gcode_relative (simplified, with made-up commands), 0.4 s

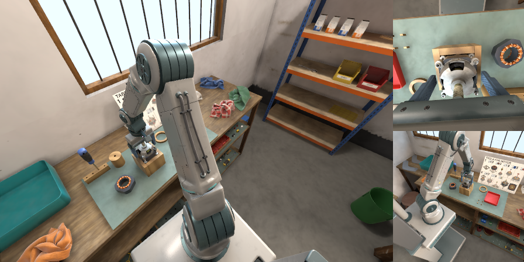R 512 -7 150, 0 0 -100, -16 99 0, 93. Base. Camera -15 100 781, 53 -43 -73, -63 -77 0

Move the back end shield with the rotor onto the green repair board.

G91 G1 X0.3 Y0.1 Z1.4 A0.0 B0.0 C0.0 S67.8
